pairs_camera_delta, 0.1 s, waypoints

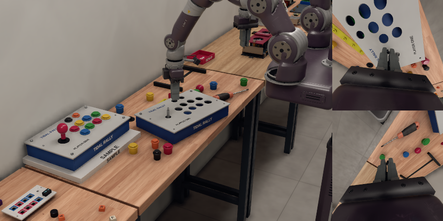R 339 -291 2067, 1 90 45, -94 15 -29, 8. L 34 -57 1842, 1 89 45, 18 44 -88, 8. Base. Camera 893, -1 -90 -44

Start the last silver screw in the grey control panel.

R: position x=-2 y=+0 z=+2 rotation rx=-0.1 ry=+0.1 rz=-0.2 grip=-8 | L: position x=-1 y=+0 z=+2 rotation rx=-0.2 ry=+0.0 rz=+0.3 grip=-8 | base forward=-29 left=-11 turn_left=-0.1
